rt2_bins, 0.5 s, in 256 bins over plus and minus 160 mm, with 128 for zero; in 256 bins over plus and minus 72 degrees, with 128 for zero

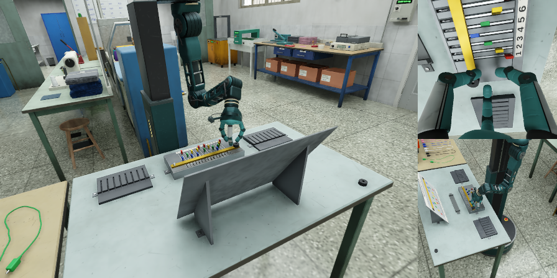R 121 -316 879, 0 0 -100, 59 80 0, 33, tips 0 -22 151, 22 13 152, -23 13 152. Base. Camera -317 -1090 1375, 34 81 -48, 91 -42 -6

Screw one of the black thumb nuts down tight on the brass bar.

0 134 106 128 128 128 170 193 128 123 130 128 128 128 128 128 128 128 128 128
